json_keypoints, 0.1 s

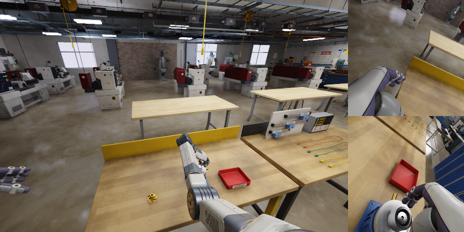R 566 -556 1021, 0 0 -100, -48 -88 0, 54, tips 15 13 124, 24 82 126, 7 81 125, -10 40 66, -22 39 60. L 612 144 1314, 9 -81 -58, -97 -20 14, 96, tips 15 12 123, 21 -106 124, 4 -106 125, -13 -107 122, -28 -104 102. Base. Camera 125 -53 1643, 75 -53 -40, -57 -82 0
{"right": {"points": [565.3, -555.9, 1141.5, 583.2, -523.1, 1021.7, 548.2, -587.9, 1021.3], "thumb": [15.1, 12.9, 124.2], "index": [23.6, 81.6, 125.7], "middle": [6.7, 81.4, 124.9], "ring": [-9.8, 40.0, 66.1], "little": [-21.6, 38.9, 59.5]}, "left": {"points": [601.2, 240.7, 1384.0, 555.4, 132.2, 1321.7, 667.8, 155.8, 1305.9], "thumb": [15.0, 12.0, 123.1], "index": [21.1, -105.6, 124.2], "middle": [4.0, -106.2, 125.3], "ring": [-12.6, -106.9, 121.5], "little": [-28.1, -104.4, 102.2]}, "base": [0.0, 0.0, 0.000]}

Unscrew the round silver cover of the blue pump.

{"right": {"points": [565.9, -555.1, 1119.5, 588.2, -526.2, 999.3, 543.1, -585.1, 999.7], "thumb": [15.2, 12.7, 124.2], "index": [24.4, 81.2, 125.3], "middle": [6.8, 81.6, 124.9], "little": [-21.4, 39.0, 59.6]}, "left": {"points": [601.7, 240.5, 1383.8, 555.8, 131.9, 1321.6, 668.2, 155.5, 1305.7]}, "base": [-0.1, -0.2, -0.001]}
